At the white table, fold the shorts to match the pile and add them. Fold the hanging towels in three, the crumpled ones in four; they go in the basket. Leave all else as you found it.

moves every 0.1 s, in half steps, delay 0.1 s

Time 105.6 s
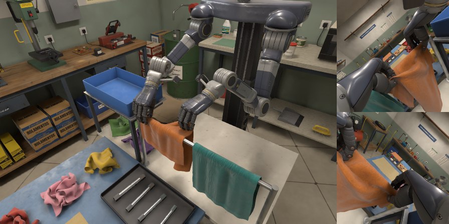C536 R467627413490598481456479413018t516530625i521564626m504560626r487557622l473555609e486613519 L505623397469593480578537551000t515459623i520442625m504446626r488449620l472447610e596637445

L502494504t499529502i500477501m500475500r500479500
L502494504t500523501i500484500m500484500
L502494504501500498500t500509500r500493499l501493498
L502494504i500499500
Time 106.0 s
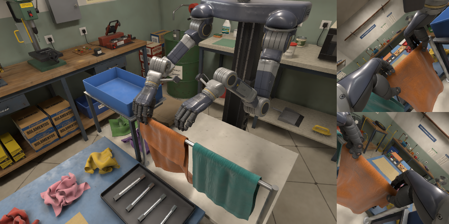C536 R467627413490598481456479413018t516530625i521564626m504561626r487557622l473555609e486613519 L506623397469593480577537551051t515485625i521420626m504420625r487423622l472421611e595636444

L500494503
L500490503501500498500
L500484503502500497500
L498480499504500495500
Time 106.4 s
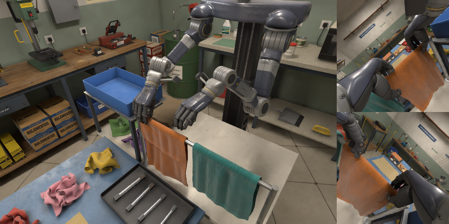C536 R467627413490598481456479413018t516530625i521564626m504561626r487557622l473555609e486613519 L505622398470593480578536552054t515488625i521419626m504419625r487418621l472416609e594635443

L496478495504500495500
L491484491505500494500
L488490486505500494500
L484496481503500492500
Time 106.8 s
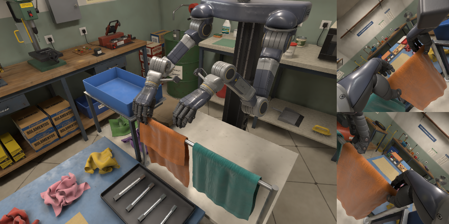C536 R467627413490598481456479413018t516530625i521564626m504561626r487557622l473555609e486613519 L504618396474595483579531553054t515488625i521419626m504419625r487418621l472416609e590632439

L481498479502500494500
L481498479504500495500
L482498480504500495500
L486504485502500497500
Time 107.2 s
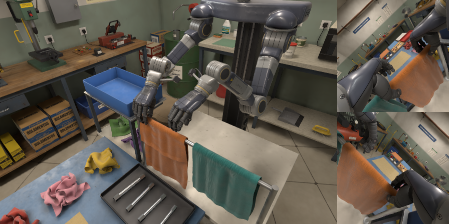C536 R467627413490598481456479413018t516530625i521564626m504561626r487557622l473555609e486613519 L500618392479597486581525553054t515488625i521419626m504419625r487418621l472416609e585627434

L491514489502500497500e497490488
L493516493
L496514495501500498500
L498508499
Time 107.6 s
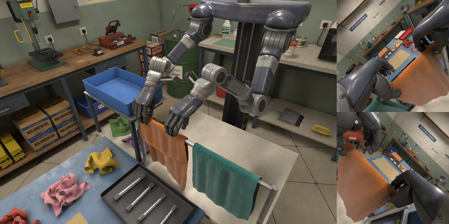C536 R467627413490598481456479413018t516530625i521564626m504561626r487557622l473555609e486613519 L497620388482598488581522554054t515488625i521419626m504419625r487418621l472416609e584625432

hold
hold
hold
hold
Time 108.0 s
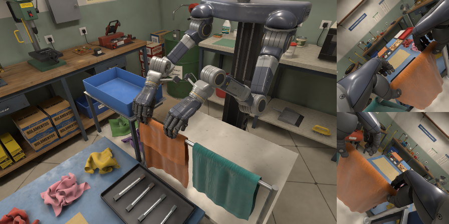C536 R467627413490598481456479413018t516530625i521564626m504561626r487557622l473555609e486613519 L497621388482598488582521554054t515488625i521419626m504419625r487418621l472416609e584624432

hold
hold
hold
hold
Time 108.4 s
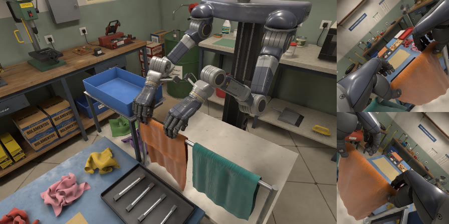C536 R467627413490598481456479413018t516530625i521564626m504561626r487557622l473555609e486613519 L497621388482598488582521554054t515488625i521419626m504419625r487418621l472416609e584625432

hold
hold
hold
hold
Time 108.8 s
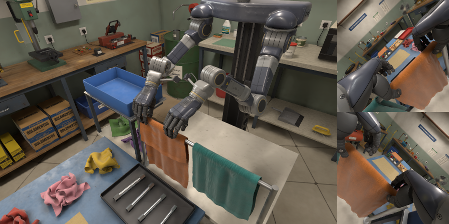C536 R467627413490598481456479413018t516530625i521564626m504561626r487557622l473555609e486613519 L497621388482598488582521554054t515488625i521419626m504419625r487418621l472416609e584625432

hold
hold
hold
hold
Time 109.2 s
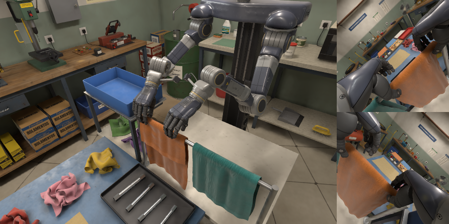C536 R467627413490598481456479413018t516530625i521564626m504561626r487557622l473555609e486613519 L497621388482598488582521554054t515488625i521419626m504419625r487418621l472416609e584625432

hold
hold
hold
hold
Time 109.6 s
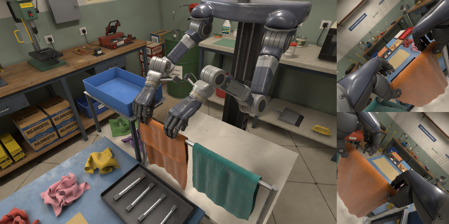C536 R467627413490598481456479413018t516530625i521564626m504561626r487557622l473555609e486613519 L497621388482598488582521554054t515488625i521419626m504419625r487418621l472416609e584625432

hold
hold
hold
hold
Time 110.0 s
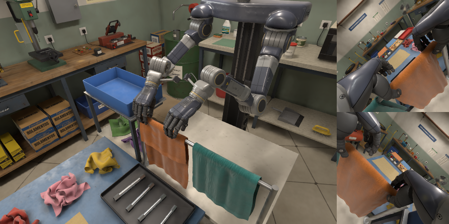C536 R467627413490598481456479413018t516530625i521564626m504561626r487557622l473555609e486613519 L497621388482598488582521554054t515488625i521419626m504419625r487418621l472416609e584625432

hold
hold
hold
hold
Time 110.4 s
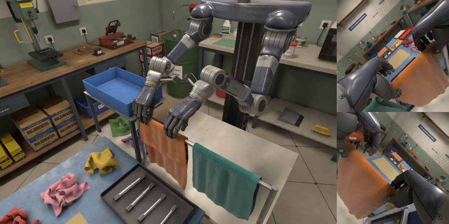C536 R467627413490598481456479413018t516530625i521564626m504561626r487557622l473555609e486613519 L497621388482598488582521554054t515488625i521419626m504419625r487418621l472416609e584625432

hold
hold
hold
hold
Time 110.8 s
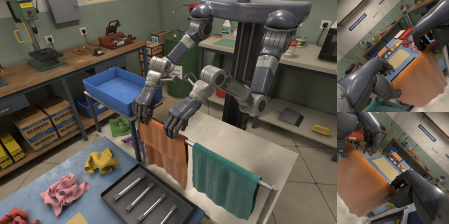C536 R467627413490598481456479413018t516530625i521564626m504561626r487557622l473555609e486613519 L497621388482598488582521554054t515488625i521419626m504419625r487418621l472416609e584625432

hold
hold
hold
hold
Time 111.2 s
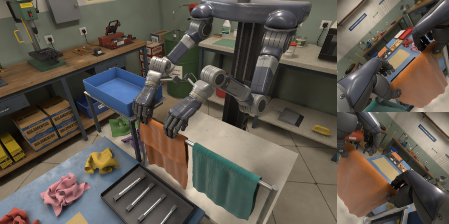C536 R467627413490598481456479413018t516530625i521564626m504561626r487557622l473555609e486613519 L497621388482598488582521554054t515488625i521419626m504419625r487418621l472416609e584625432

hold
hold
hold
L502502504
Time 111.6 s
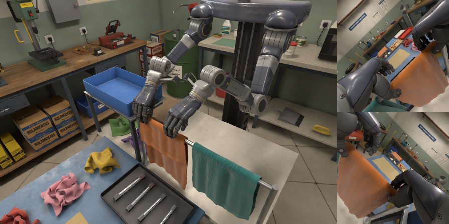C536 R467627413490598481456479413018t516530625i521564626m504561626r487557622l473555609e486613519 L497621388482598488582521554054t515488625i521419626m504419625r487418621l472416609e584625432

L502506501
L502512501
L502516501
L500516500
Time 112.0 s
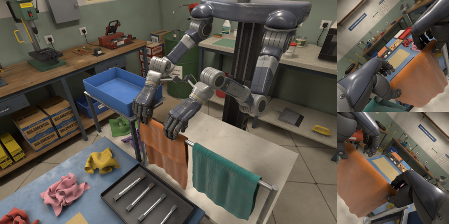C536 R467627413490598481456479413018t516530625i521564626m504561626r487557622l473555609e486613519 L497624388482598488582521554054t515488625i521419626m504419625r487418621l472416609e585625432

L500514500
L502512501
L502508501
hold
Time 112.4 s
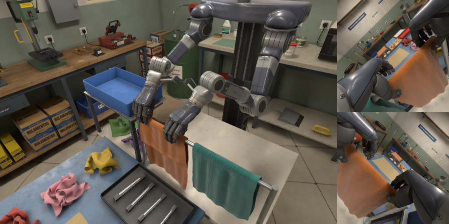C536 R467627413490598481456479413018t516530625i521564626m504561626r487557622l473555609e486613519 L496627387482598488582521554054t515488625i521419626m504419625r487418621l472416609e585626433

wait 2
Lt500494500i500505500m500505500r500505500l500506500
hold
Lt500495500i500505500m500505500r500505500l500506500
Lt500496500i500506500m500505500r500505500l500506500
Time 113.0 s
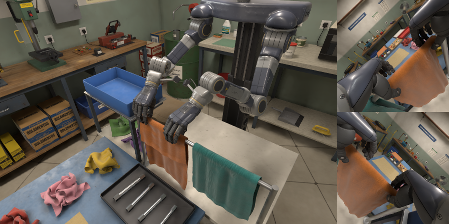C536 R467627413490598481456479413018t516530625i521564626m504561626r487557622l473555609e486613519 L496627387482598488582521554046t515484625i521422626m504423625r487422621l472421609e586627433

Lt500496500i500506500m500505500r500505500l500506500
Lt500496500i500506500m500505500r500505500l500506500
Lt500495500i500506500m500505500r500505500l500506500
Lt500495500i500506500m500505500r500504500l501505500
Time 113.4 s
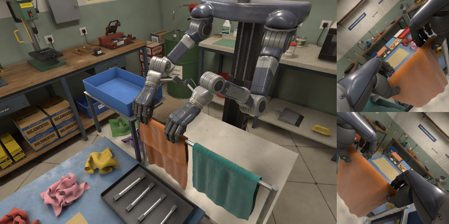C536 R467627413490598481456479413018t516530625i521564626m504561626r487557622l473555609e486613519 L496627387482598488582521554035t515479625i521429626m504429625r487428621l472428609e586627433

Lt500495500i500507500m500505500r500504500l501505500
Lt500495500i500507500m500505500r500504500l500505500
Lt500494500i500508500m500505500r500504500l500505500
Lt499494500i500509499m500505500r500504500l500505500
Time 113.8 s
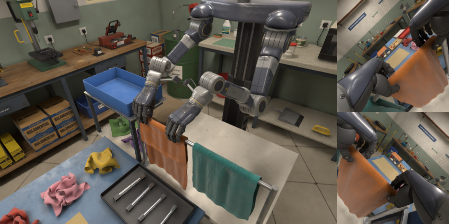C536 R467627413490598481456479413018t516530625i521564626m504561626r487557622l473555609e486613519 L496627387482598488582521554024t516474625i521435626m504435625r487433621l473435609e586627433

L502500504t499493500i500505499m500505500r500504500l500505500
Lt499497499m500506500r500504500l500505500
Li500505498m500507499r500504500l500505500
Lm500508499r500504500l500505500
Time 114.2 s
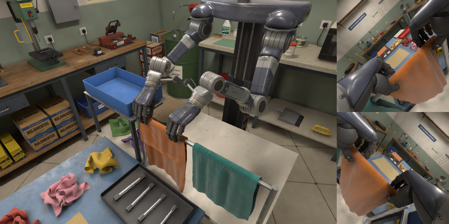C536 R467627413490598481456479413018t516530625i521564626m504561626r487557622l473555609e486613519 L496627387482598488581521554021t515473626i521436627m504439626r487438621l472441609e585627433

Lt500494499i500507498m500503498r500507500l500503500
Lt500490498i500509498m501504498r500507500
Lt501486497i499510497m501504497
Lt501485496i499511497m501505498
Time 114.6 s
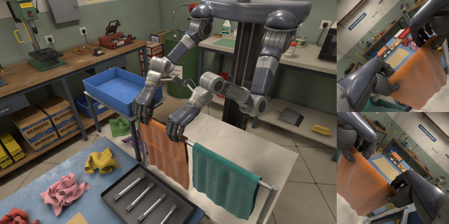C536 R467627413491598481456479413018t516530625i521564626m504561626r487557622l473555609e486613519 L496627387482598488582521554018t515472625i522437627m504440626r487444622l472446609e585627433

hold
hold
hold
hold
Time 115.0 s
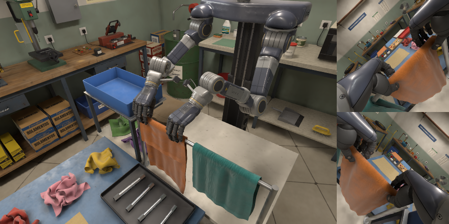C536 R467627413490598481456479413018t516530625i521564626m504561626r487557622l473555609e486613519 L496627387482598488582521554017t516470625i521437627m504440626r487444623l472445609e586627433

R503496502 L504496505
R503494502 L504492505
R505492504500500500500 L504490505m500506497
R505490504 L504488505r501504498
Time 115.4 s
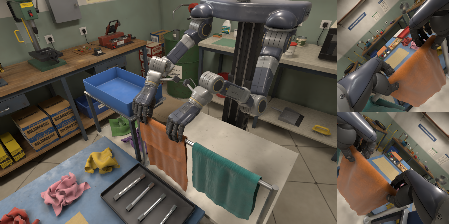C536 R467627413491598481456479413018t516530625i521564626m504560626r487557622l473555609e486613519 L496627387483598488582521554017t516470625i521437627m504440627r487444623l472445609e585627433

R505486504 L504486505
R505484506 L505484506
R505484506 L505480506
R505484506 L505480506
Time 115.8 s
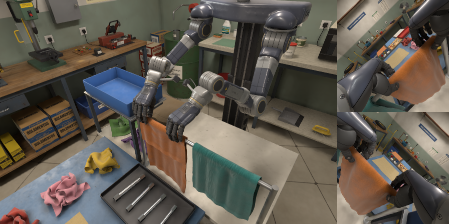C536 R467627413491598482456479413018t516529625i521564626m504560626r487557622l473555609e486613518 L496627387483598489582520554017t516470625i521437627m504440626r487444622l472445609e585626433

R505482506 L505478506
R505482506 L507476507i500512496
R505486506 L506476509
R505494506 L504478508r501504498
